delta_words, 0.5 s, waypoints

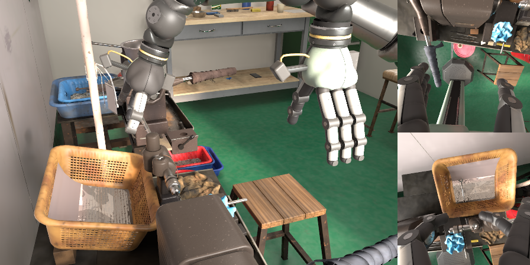R -154 312 702, -38 92 -8, -18 1 98, 53, tips 0 -36 132, 23 102 129, 0 35 133, -23 103 129. L 193 261 544, 0 100 0, -31 0 95, 126, tips 0 76 145, 23 -74 147, 0 -74 147, -23 -74 147. Camera 1342, -1 43 90, 100 2 0

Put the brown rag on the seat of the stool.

R right 0 open 73t500434494i500500499m500568495r500500499 L right 0 tipaway 0
